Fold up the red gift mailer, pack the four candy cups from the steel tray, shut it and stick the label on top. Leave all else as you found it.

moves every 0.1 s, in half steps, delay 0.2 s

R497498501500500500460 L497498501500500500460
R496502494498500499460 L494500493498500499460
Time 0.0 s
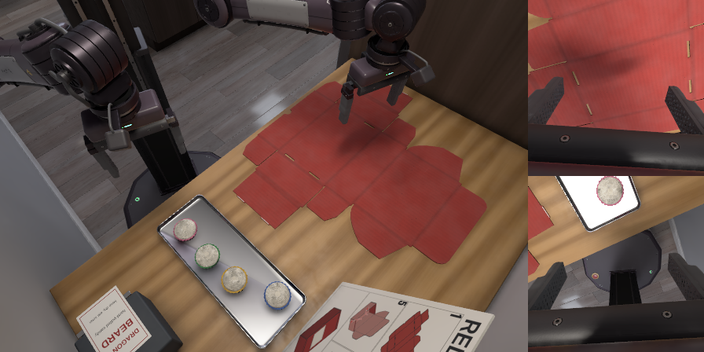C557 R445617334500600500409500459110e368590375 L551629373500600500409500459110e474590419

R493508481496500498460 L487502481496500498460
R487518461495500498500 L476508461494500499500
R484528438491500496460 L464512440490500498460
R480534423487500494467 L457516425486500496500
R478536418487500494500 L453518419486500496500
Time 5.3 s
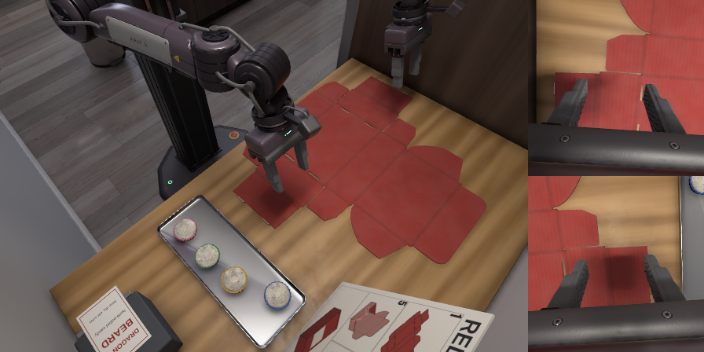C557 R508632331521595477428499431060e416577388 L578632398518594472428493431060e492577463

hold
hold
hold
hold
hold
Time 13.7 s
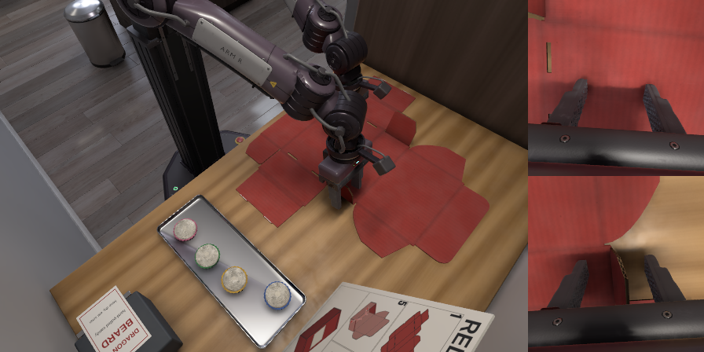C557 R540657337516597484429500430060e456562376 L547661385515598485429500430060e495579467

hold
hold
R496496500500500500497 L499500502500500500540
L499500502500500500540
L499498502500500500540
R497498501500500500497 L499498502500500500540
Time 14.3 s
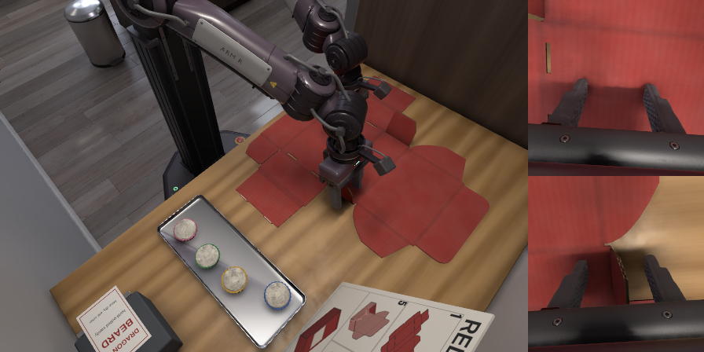C557 R540657337516597484429500430060e456562376 L547661385514598485429500430060e495579467

L499500502500500500540
R497498503500500500497 L497500501500500500529
hold
R497496501500500500497
R497496501
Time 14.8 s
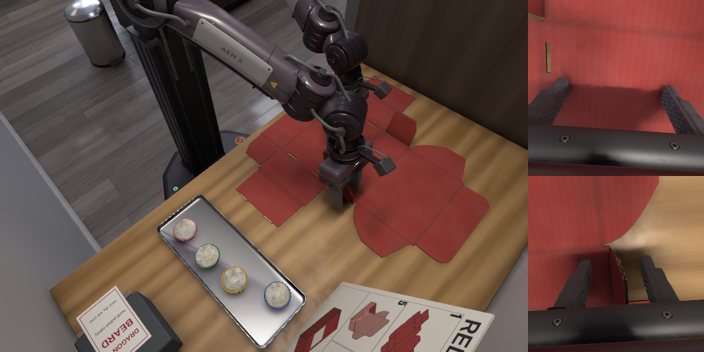C557 R540657337515598484429500430052e456562376 L547661385514598485429500430100e495579467

R497496501500500500497
hold
R497498501498500499497
hold
R497498503500500500497
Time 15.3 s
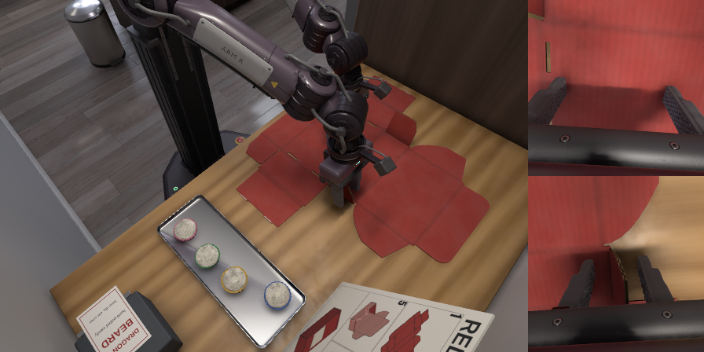C557 R540657337515598484429500430043e456562376 L547661385514598485429500430105e495579467

hold
R496496500500500500497
R496496500
R497498501501500498497
R497498503
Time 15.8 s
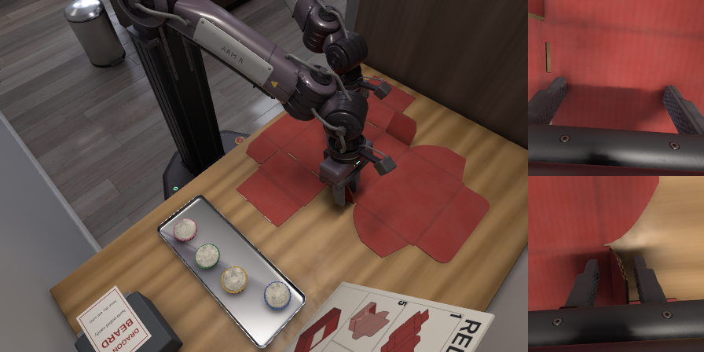C557 R540657337515597484429500430037e456562376 L547661385514598485429500430105e495579467

R495498502500500500497
hold
R497496501500500500497
hold
R497498501500500500497
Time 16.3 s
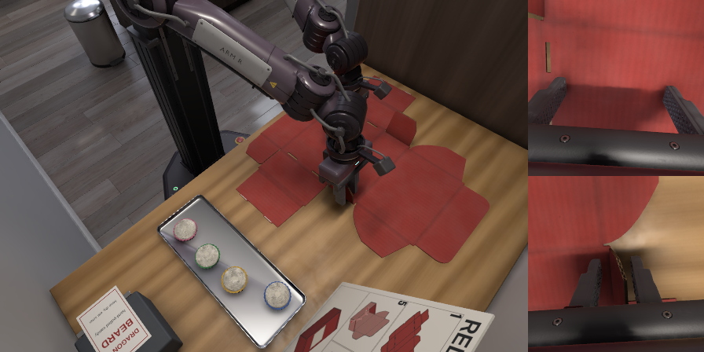C557 R540657337516597484429500430028e456562376 L547661385514598485429500430105e495579467

hold
R497496501500500500497
hold
R497496501500500500497
hold
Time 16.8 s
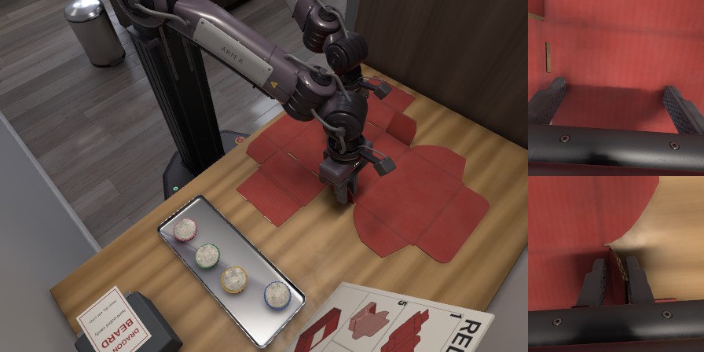C557 R540657337516598484429500430022e456562376 L547661385514598485429500430105e495579467

R497498503498500499497
hold
R496498500500500500497
hold
R497496501500500500497
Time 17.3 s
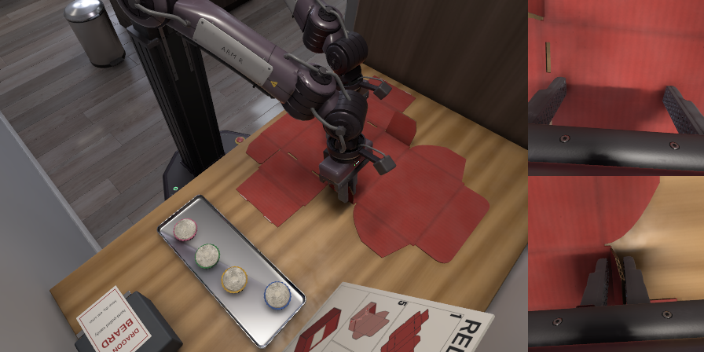C557 R540657337516597484429500430013e456562376 L547661385514598485429500430105e495579467

R497496503
R496496500500500500497
R496498500
R496498500500500500497
hold
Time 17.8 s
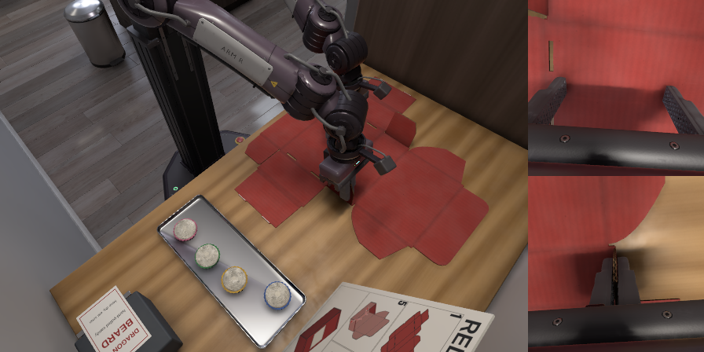C557 R540657337516598484429500430004e456562376 L547661385514598485428500430105e495579467

R496498500
hold
R493498501 L497502503
R491498505500500500507 L493504506
R486498511 L485504509
R481498518 L476504513
R475498521 L470504517
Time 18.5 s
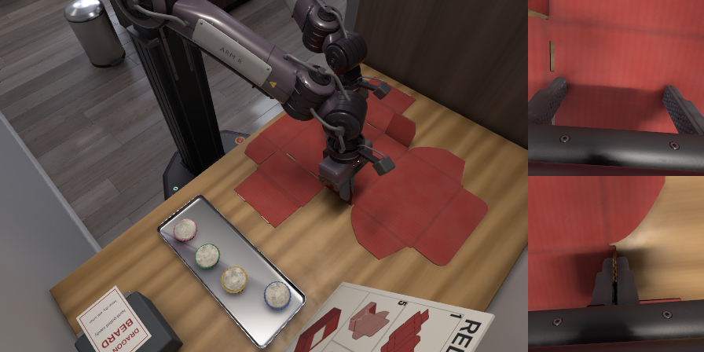C557 R539657337516597484428500431002e455563376 L547661385515598485428500430105e494579467

R471498520500500500500 L468504516
R472498518 L469504515
R475498517 L472504514
R479498512 L477506512
R484498510 L482506510
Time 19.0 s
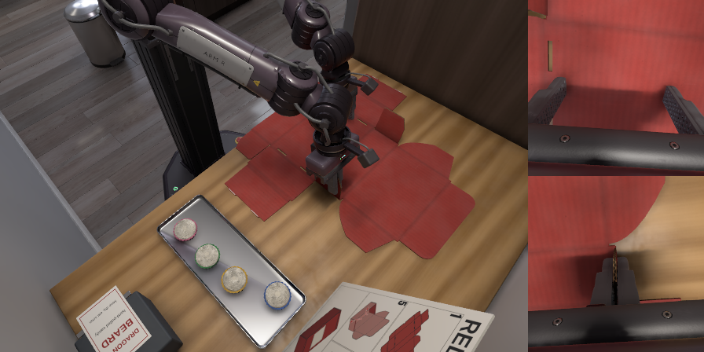C557 R533657342516597483428500431003e444571380 L539661389515598485429500430104e490580473

R488500508 L487512509
R491498505 L490518507
R492496507 L493522506
R491490511 L493528506
R485484518500498500500
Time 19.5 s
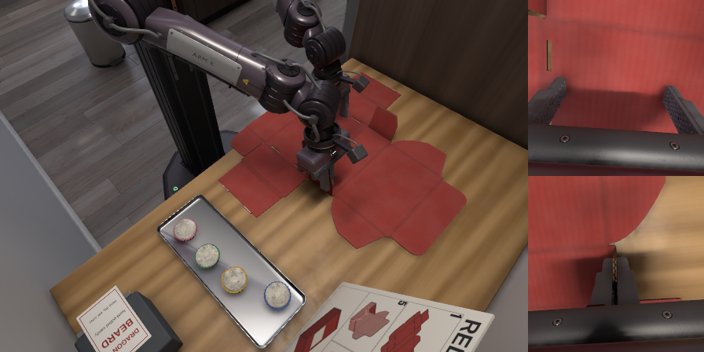C557 R530657343516597483427500431003e440572381 L537661390515598485428500430105e489580475

R478480523500498500507
R473480530
R471480535502498501500
R467486538
R466494542499496502500
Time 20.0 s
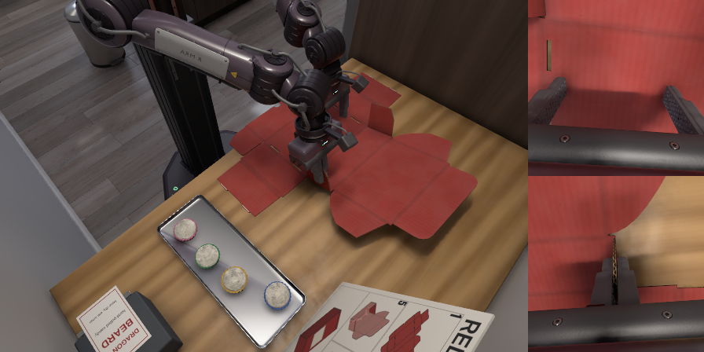C557 R526653347518597481427500432003e433575384 L537662390515598485428500431105e489580475

R465504543501496503500
R466512542503498503500
R467520538502498501500
R471524535
R476528529501498503500
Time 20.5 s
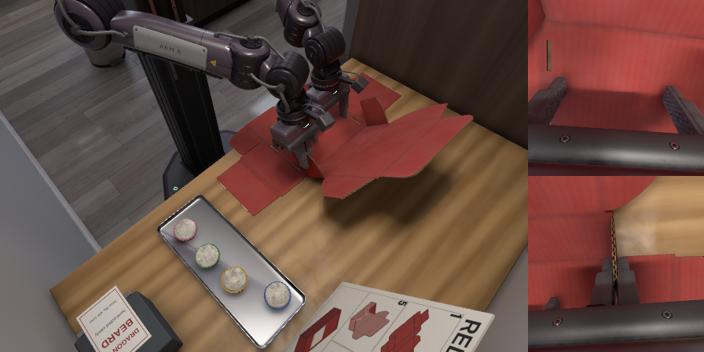C557 R517651356521595479427500431003e419579387 L536662390515598485427500431105e489580474

R480528524
R485524519501498503500
R487522514
R491520511
R495520506
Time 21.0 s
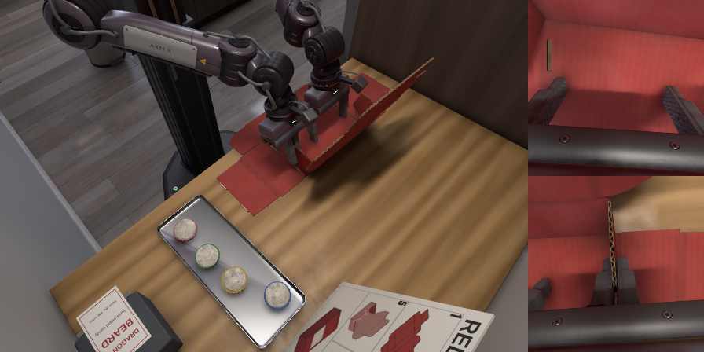C557 R513655360522595477427500431003e416579388 L536662390515598485427500431105e490580474

R498520504
R499516502
R500516500
hold
hold
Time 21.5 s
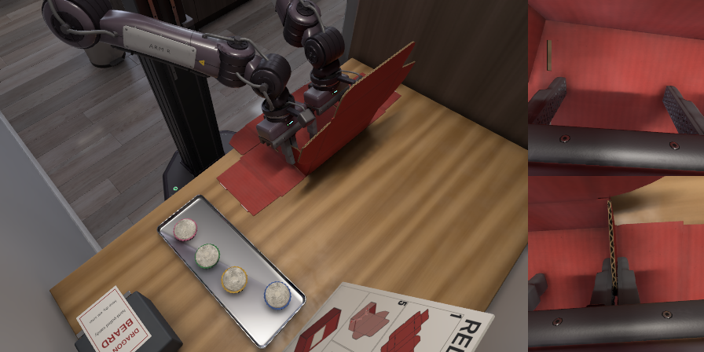C557 R512657362521595478427500431003e416579389 L536662390515598484427500431105e490580474

R501510498502498501490 L496526505502496501460
L496514505502496501460
L494500508502496501460
L479484526496498498500
L466470542491502491460
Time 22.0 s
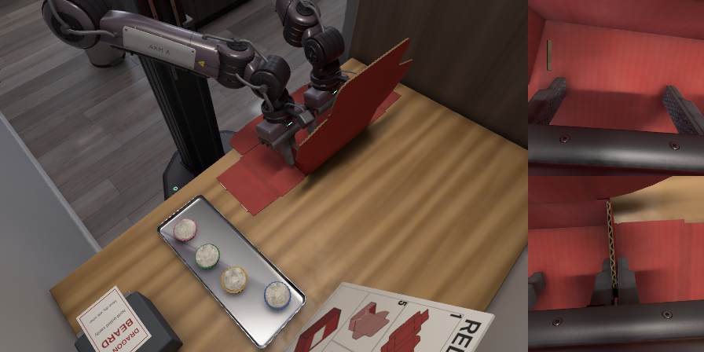C557 R511658362521595478428500431003e415579389 L536661390515598484427500431105e489580474

L448472556488502488460
L441486566486502487460
R495514502499502502500 L439492567484504486460
R492518503498504504500 L439494567482504485460
R489522504498504504500 L439496567482502485471
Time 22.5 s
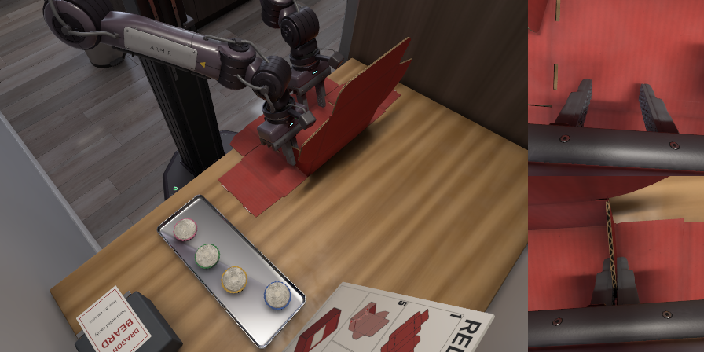C557 R512658362522595478428500431002e415579389 L524657404523594475427500432036e480574499

R487524505 L441500566484502486500
R484528506501502507500 L449520558492502490500
R484528506502502510500 L460544545496500494500
L477556520
R485526504 L497554503
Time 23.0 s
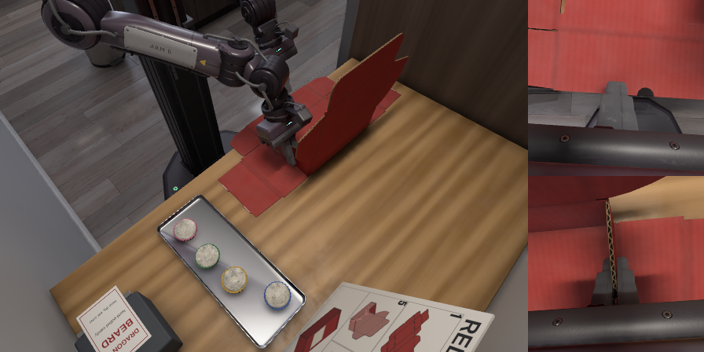C557 R512659362524593473426500433002e415579388 L510657420532587464425500433000e475565515

L508538493
L510520487
L512508483
L512500483
L509490491
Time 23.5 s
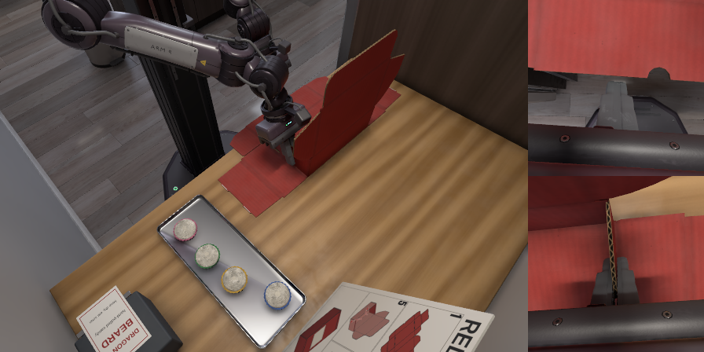C557 R512659362524593473425500433002e415579388 L508669422534587463426500433000e475568511

L502482496
L501472498
L505464494
L510458487
L516454479
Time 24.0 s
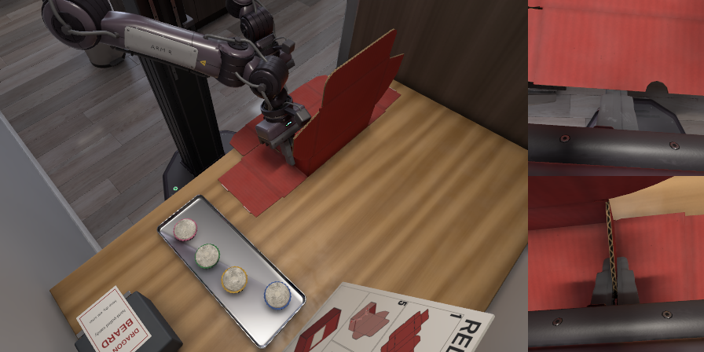C557 R512659363524593473425500433002e415579388 L510666420533587463426500433000e475568511

L523454469
L529456460
L532458459
L532462458
L536474455
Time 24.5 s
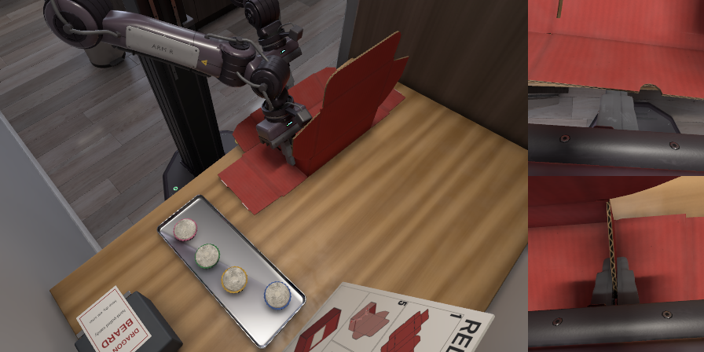C557 R512659363523594473425500434002e415579388 L514654415533587464426500433000e476568512

L540486450
L543500449
L539514448
R488520503504500511500 L537526453
L533534462
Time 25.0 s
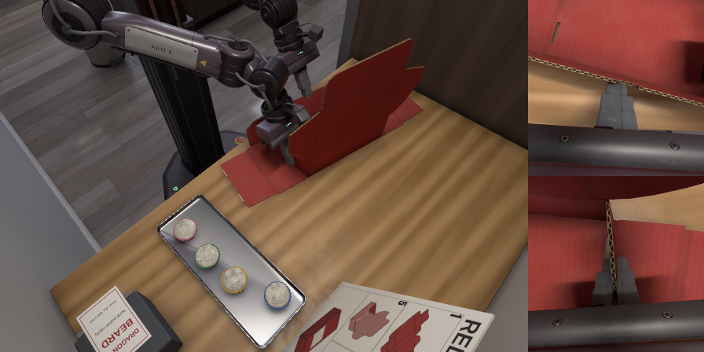C557 R512660362524593473425500434002e415579388 L525649404533587464426500433000e480573503

L526536472
L518530484500500500500
hold
R488518503 L500506504
L485484524505500502500e500494524
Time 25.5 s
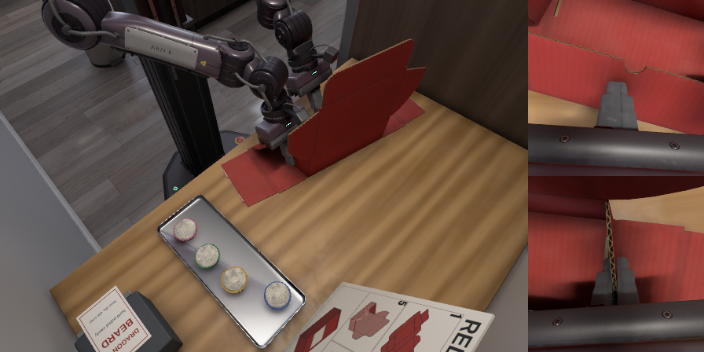C557 R512660362523593473425500434002e415579388 L532655394533586462425500434000e483577493

L467464544508500506500
L449462558509500509500
L443474566509500509500
L461492572506500505500
L489506572504500502500
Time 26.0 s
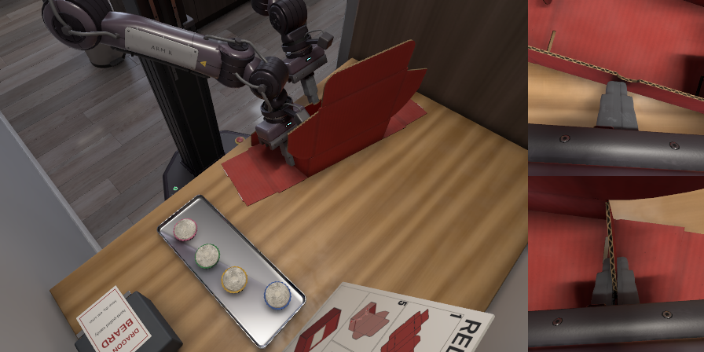C557 R512660362523593473425500434002e415579388 L524648404529590466425499434000e480572505

L529516572505500502500
L560520571506500505500
L574520569506500507500
L571518561506500507500
L554512545506500505500
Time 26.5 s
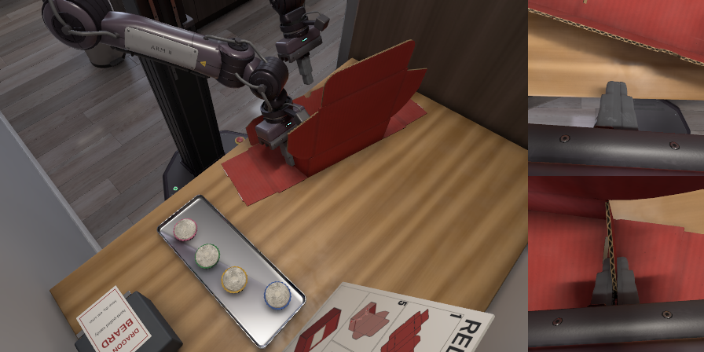C557 R512660362523594473425500434002e415579388 L527651422526592471425500434000e478567514

L533508528
L516504514
hold
hold
hold
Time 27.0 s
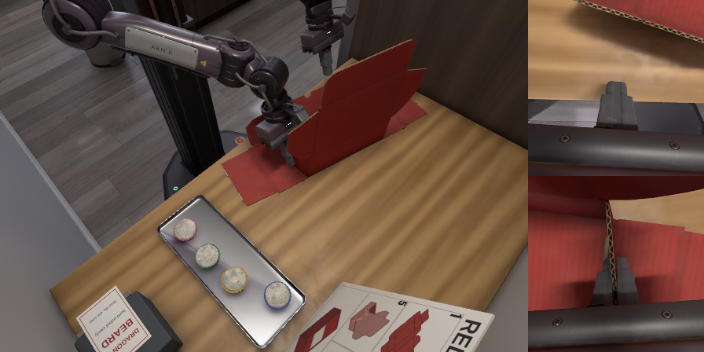C557 R512660362523594473425499434002e415579388 L540654433523594474425500434000e479567514

hold
hold
L496498498
hold
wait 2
L510500498500504500500
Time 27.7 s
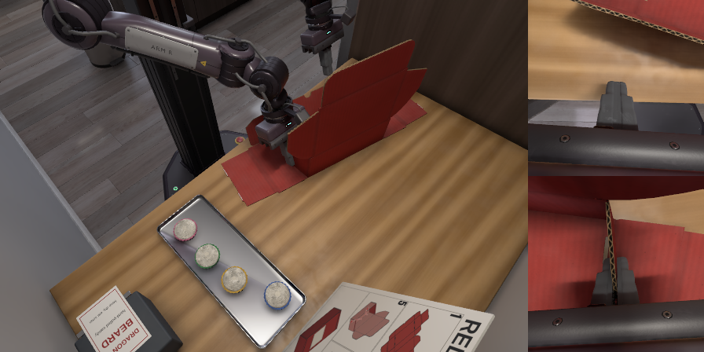C557 R512660362523594473425499434002e415579388 L540654433523594474425500434000e479567514

L523502493500508500500
L542504484500516500500
L558504478500522500500
L559504476500522500500
L551504479500520500500
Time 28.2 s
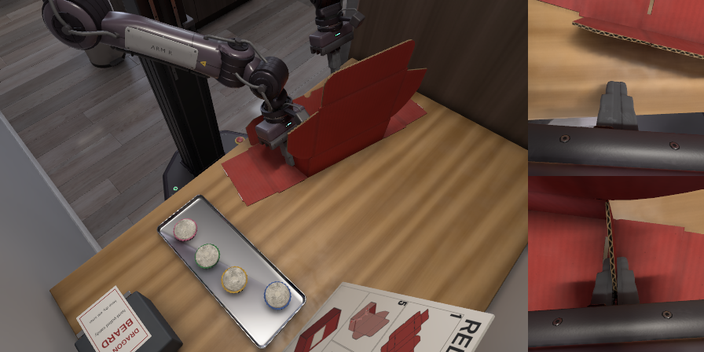C557 R512660362523594473425499434002e415579388 L547654431520594472419500441000e482569512

L536504479500512500500
L520502476
L514500474502500501500
L515498472504500502500
L516490465504500502500
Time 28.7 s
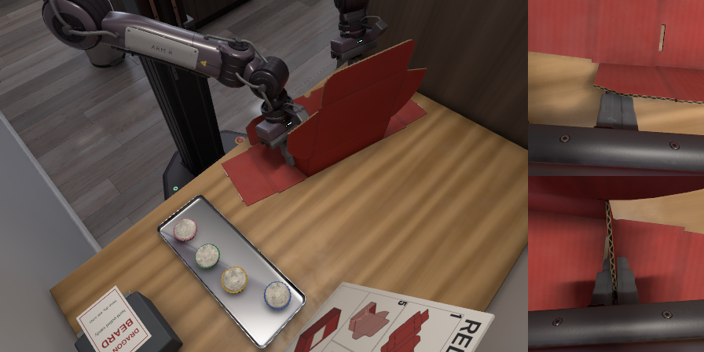C557 R512660362523594473425499434002e415579388 L558656424517594470413500451000e493574503

L511484461505500502500
L501482454505500502500
L492482450507500503500
L479484451507500503500
L467488452506500505500
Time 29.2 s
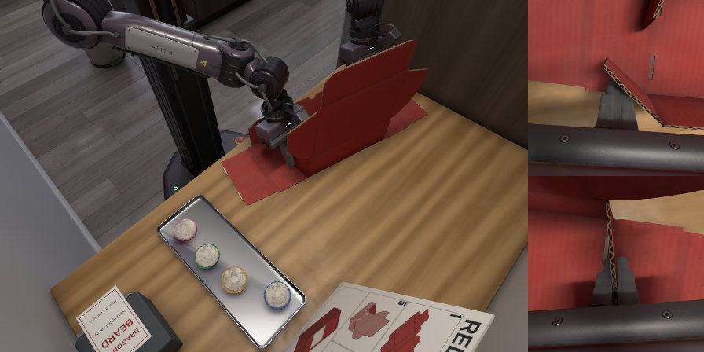C557 R512660362523594473425499434002e415579388 L561653413514596476413500451000e499577492

L465492462506500505500
L466496473509500504500
L460500482509500504500
L455504488507500503500
L456506495
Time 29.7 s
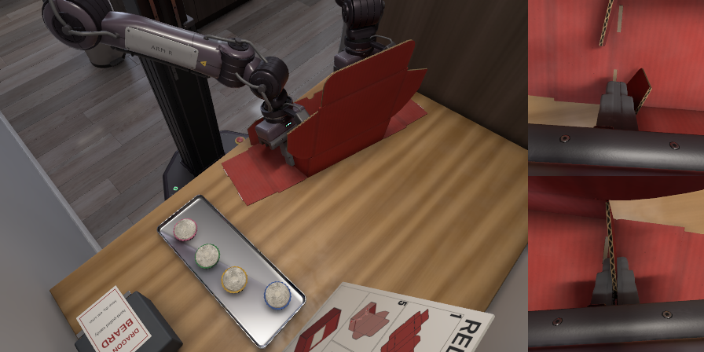C557 R512660362523594473425499434002e415579388 L552651403510598483413500451000e499579486

L468502503502500501500
L500482509
L528460515
L533444524497500501500
L524440535496500498500
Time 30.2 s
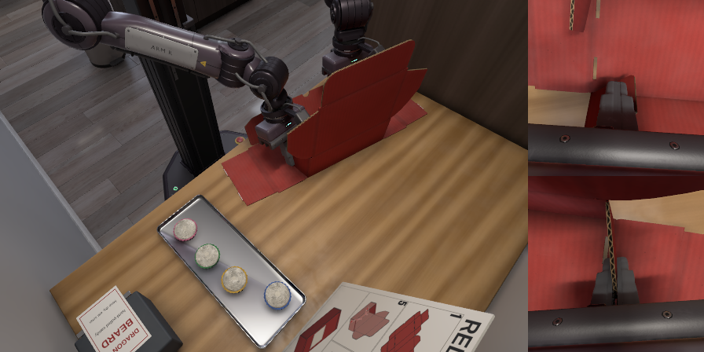C557 R512660362523594473425499434002e415579388 L548649404509598485413501451000e498579487

L511458538492500494500
L502480534488500492500
L500492520491500496500
L499498506
hold
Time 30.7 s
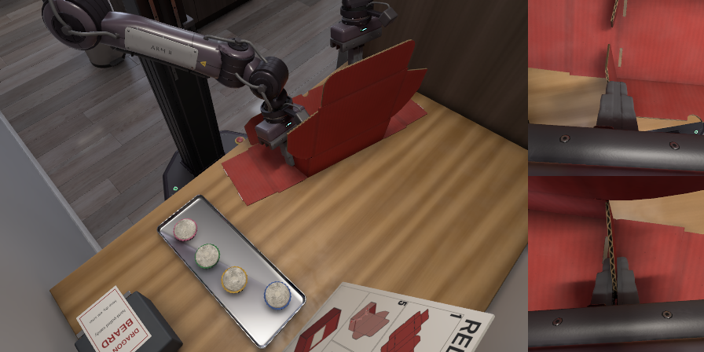C557 R512660362523594473425499434002e415579388 L552638413512597478413500451000e488578490

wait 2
L498498499500500500540
L498498499500500500540
L500500500500500500540
L500500500500500500540
L498498499501500498540
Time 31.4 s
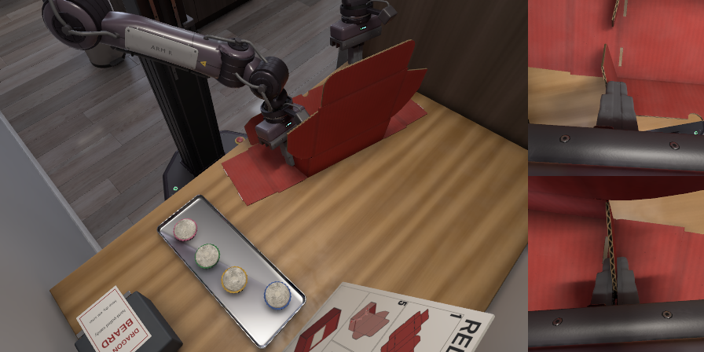C557 R512660362523594473425499434002e415579388 L552638413512597477413500451000e487578490

L497498501501500498538
hold
L498500499
hold
hold
